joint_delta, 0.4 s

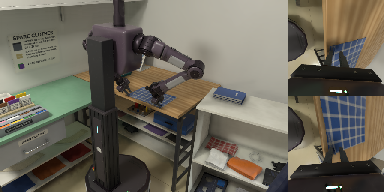R joints 52 57 -130 124 32 -54 -8, 315 -150 831, 55 14 -82, 83 0 56, 22. L joints 45 59 -126 124 38 -52 -16, 301 154 829, 56 -14 -82, 83 0 56, 22. Torso joints 821. Base. Camera -1006 -1069 1661, 70 57 -43, 64 -77 2

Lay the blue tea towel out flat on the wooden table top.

R463549562547416488519500 L481540538547424479525500
